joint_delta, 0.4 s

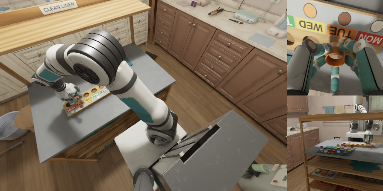R joints -35 27 97 -10 51 -10, 553 308 64, 15 -5 -99, 63 78 6, 34, tips 0 -23 147, 24 -8 146, 15 21 146, -15 21 146, -23 -8 146. Torso joints 585. Base. Camera -2 149 676, 43 -30 -85, -58 -82 0

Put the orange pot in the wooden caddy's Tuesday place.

R500504503499492501503t500499500i502500500m501501500r499502499l499500500
